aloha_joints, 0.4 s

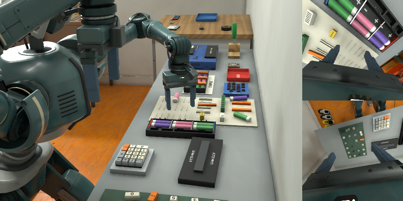R joints 160 52 -117 102 -44 112 -131, 318 -264 327, 0 0 -100, 0 100 0, 110. L joints 115 62 -110 119 -79 86 -9, 390 257 58, 1 -1 -100, -90 -43 -1, 75. Torso joints 264. Base. Camera 564 -907 577, -21 89 -39, 98 22 -4
[2.006, 1.079, -1.921, 2.085, -1.381, 1.497, -0.164, 0.68, 2.792, 0.903, -2.042, 1.775, -0.760, 1.953, -2.287, 1.00, 0.264, 0.000, 0.000, 0.000]

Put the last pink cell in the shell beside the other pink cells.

[2.049, 1.331, -1.942, 2.103, -1.434, 1.585, 0.181, 0.68, 2.792, 0.903, -2.042, 1.776, -0.761, 1.953, -2.286, 1.00, 0.264, 0.000, 0.000, 0.000]
